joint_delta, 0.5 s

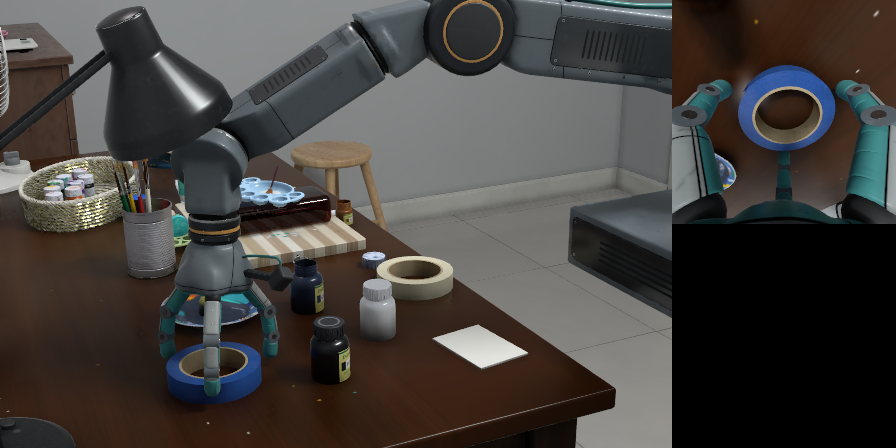R joints -77 73 48 -13 66 -44, 202 675 28, -5 7 -100, -18 98 8, 126, tips 0 -71 147, 61 35 147, -61 35 147. Torso joints 512. Camera -804 921 544, 88 -35 -32, -38 -92 -3

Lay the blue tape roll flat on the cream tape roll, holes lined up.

R491535434456557505492t500506501i493495501m507495501
